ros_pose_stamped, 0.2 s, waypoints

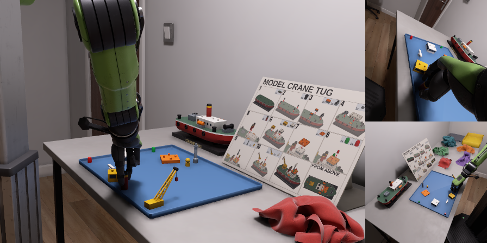R 147 -252 37, 0 0 -100, 100 4 0, 26, tips 15 26 124, 24 67 125, 6 68 125, -10 40 66. Base. Camera -796 -476 397, 97 8 -22, 9 -100 2
pose: {position: {x: 0.1474, y: -0.2521, z: 0.0368}, orientation: {x: -0.694, y: -0.720, z: -0.001, w: 0.001}}
gripper: {position: 0.0263}
thumb: {thumb_x: 0.0153, thumb_y: 0.0261, thumb_z: 0.1240}
index: {index_x: 0.0237, index_y: 0.0672, index_z: 0.1253}
middle: {middle_x: 0.0057, middle_y: 0.0677, middle_z: 0.1254}
ring: {ring_x: -0.0100, ring_y: 0.0399, ring_z: 0.0661}
base: {forward: 0.0000, left: 0.0000, turn_left: 0.000}

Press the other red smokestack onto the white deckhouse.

pose: {position: {x: 0.1469, y: -0.2524, z: 0.0368}, orientation: {x: -0.694, y: -0.720, z: -0.001, w: 0.001}}
thumb: {thumb_x: 0.0154, thumb_y: 0.0260, thumb_z: 0.1240}
ring: {ring_x: -0.0099, ring_y: 0.0399, ring_z: 0.0662}
